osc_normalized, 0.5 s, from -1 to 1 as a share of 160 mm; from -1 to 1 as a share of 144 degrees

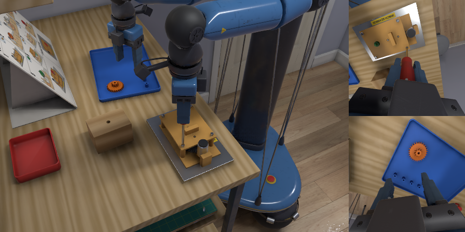R 299 -399 109, 0 0 -100, -24 -97 0, 60. L 528 -146 179, 0 1 -100, 95 30 1, 27. Base. Camera 1046 14 723, -66 -23 -72, -34 94 0

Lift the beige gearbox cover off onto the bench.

[0.000, 0.000, 0.000, 0.000, 0.000, 0.000, -0.28, 0.002, 0.002, 0.000, -0.003, 0.000, 0.132, 0.99, 0.000, 0.000, 0.000]
